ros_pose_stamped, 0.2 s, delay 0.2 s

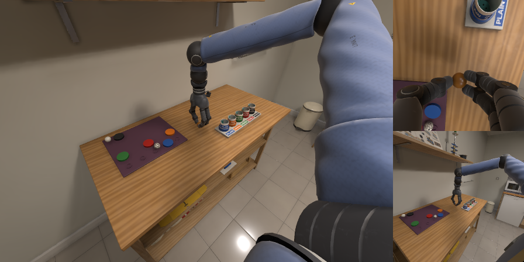R 745 -330 122, -2 -1 -100, -95 -32 2, 18, tips 0 -22 176, 15 19 178, -15 18 178. Base. Head -24 40. Camera 134 -40 627, 70 -31 -64, -41 -91 0
pose: {position: {x: 0.7454, y: -0.3304, z: 0.1220}, orientation: {x: 0.813, y: -0.582, z: -0.006, w: 0.008}}
gripper: {position: 0.0176}
thumb: {thumb_x: 0.0000, thumb_y: -0.0215, thumb_z: 0.1763}
index: {index_x: 0.0152, index_y: 0.0192, index_z: 0.1778}
middle: {middle_x: -0.0152, middle_y: 0.0180, middle_z: 0.1776}
base: {forward: 0.0000, left: 0.0000, turn_left: 0.000}
head: {pan: -0.422, tilt: 0.695}

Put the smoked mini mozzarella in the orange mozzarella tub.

pose: {position: {x: 0.7542, y: -0.4267, z: 0.1301}, orientation: {x: 0.810, y: -0.587, z: -0.007, w: 0.013}}
gripper: {position: 0.0025}
thumb: {thumb_x: 0.0000, thumb_y: -0.0174, thumb_z: 0.1751}
index: {index_x: 0.0152, index_y: 0.0159, index_z: 0.1767}
middle: {middle_x: -0.0152, middle_y: 0.0158, middle_z: 0.1767}
base: {forward: 0.0000, left: -0.0001, turn_left: 0.000}
